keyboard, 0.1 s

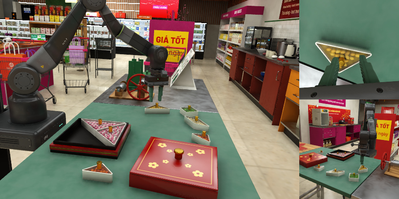R 47 341 1126, 0 100 -1, -91 0 -42, 37. Base. Camera 1238, 2 29 96, 100 -5 0

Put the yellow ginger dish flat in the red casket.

> d3 w5
